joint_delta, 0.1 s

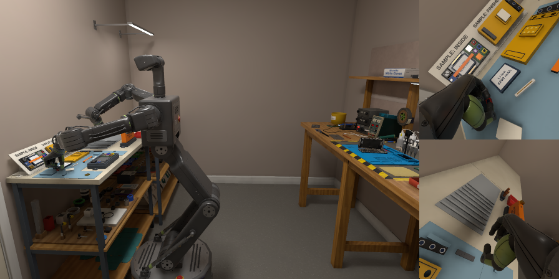R joints 109 30 -123 95 -93 98 -29, 490 -251 77, 0 0 -100, -3 -100 0, 11, tips 18 28 106, 17 65 108, 7 43 74, -10 40 66, -21 39 60. L joints 78 38 -93 92 55 -51 43, 572 125 -1, 0 0 -100, -93 38 0, 3, tips 17 -33 107, 18 -58 109, 7 -43 74, -10 -40 66, -21 -39 59. Torso joints 428. Base. Camera -300 1425 518, 4 -97 -25, -100 -4 -1

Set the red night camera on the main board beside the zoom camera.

Rt500499500i500500500m500500499r500500500l500500499 L500500499500500500500497t501498498i501502498m500500498r500500497l500500498
